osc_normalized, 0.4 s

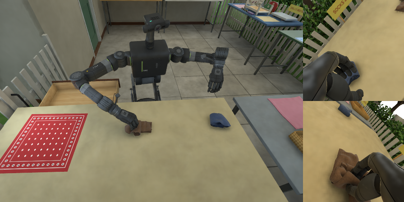R 537 -189 148, 10 20 -97, 43 88 23, 10, tips 16 33 124, 21 58 125, 4 59 125, -13 54 122, -28 55 109. L 442 335 296, 1 0 -100, -91 42 -1, 40, tips 15 -19 124, 21 -74 125, 4 -74 125, -12 -74 122, -28 -77 109. Base. Camera 1059 -189 902, -68 15 -72, 19 98 2

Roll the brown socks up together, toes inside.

[0.007, 0.015, -0.017, 0.000, 0.000, 0.000, 0.82, -0.006, -0.006, 0.003, 0.000, 0.000, 0.000, 0.000, 0.000, 0.000, 0.000, 0.000, 0.000, 0.000, -0.006, 0.000, -0.002, -0.001, 0.001, 0.000, 0.000, 0.000, 0.16, 0.000, 0.000, 0.000, 0.000, 0.000, 0.000, 0.000, 0.000, 0.000, 0.000, 0.000, 0.000, 0.000, 0.000, 0.000, 0.000, 0.000, 0.000]
